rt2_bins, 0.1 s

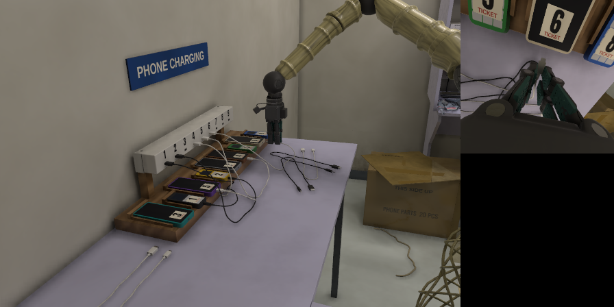R 627 -590 862, 0 1 -100, -47 -88 0, 11. Base. Camera 901 799 1356, -6 -93 -36, -100 8 -5

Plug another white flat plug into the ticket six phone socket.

0 131 126 126 128 128 128 255 128 128 128
